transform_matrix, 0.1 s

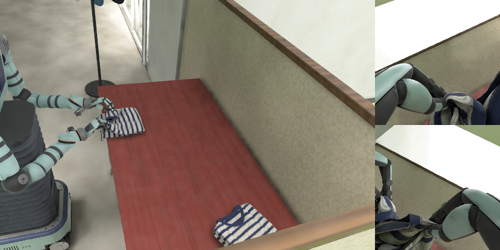R 503 -50 882, 78 42 -46, 51 0 86, 0, tips 12 30 105, 16 42 105, 4 42 106. L 540 61 882, 75 -42 -50, -55 0 -83, 0, tips 12 -32 105, 19 -42 105, 4 -37 104. Base. Camera 480 -1164 1818, 29 71 -64, 95 -28 11
right matrix: -0.359 0.506 0.784 0.503 0.908 -0.004 0.418 -0.050 0.214 0.863 -0.458 0.882; gripper: 0.000; thumb: 0.012 0.030 0.105; index: 0.016 0.042 0.105; middle: 0.004 0.042 0.106
left matrix: -0.351 -0.554 0.755 0.540 -0.907 -0.001 -0.422 0.061 0.234 -0.832 -0.502 0.882; gripper: 0.000; thumb: 0.012 -0.032 0.105; index: 0.019 -0.042 0.105; middle: 0.004 -0.037 0.104
base: 0.000 0.000 0.000

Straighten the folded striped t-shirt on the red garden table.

right matrix: -0.365 0.483 0.796 0.501 0.907 -0.009 0.421 -0.050 0.211 0.876 -0.435 0.876; thumb: 0.014 0.045 0.100; index: 0.016 0.033 0.101; middle: 0.004 0.036 0.103
left matrix: -0.361 -0.522 0.773 0.536 -0.907 0.002 -0.421 0.064 0.218 -0.853 -0.474 0.875; thumb: 0.014 -0.048 0.100; index: 0.017 -0.034 0.102; middle: 0.004 -0.035 0.103
